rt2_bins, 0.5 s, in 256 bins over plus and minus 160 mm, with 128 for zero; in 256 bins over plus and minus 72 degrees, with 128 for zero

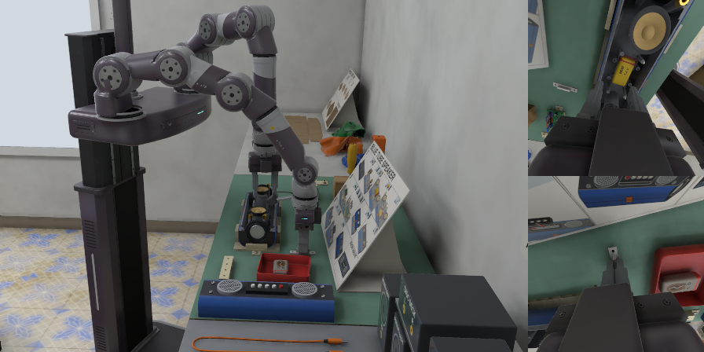R 539 -62 20, 0 1 -100, 35 -94 -1, 5. L 370 63 110, 1 0 -100, -87 -49 0, 46. Base. Camera 966 -1342 697, -37 87 -33, 92 40 1

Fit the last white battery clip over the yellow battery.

0 119 133 177 128 128 128 255 161 181 121 128 128 196 130 128 128 128
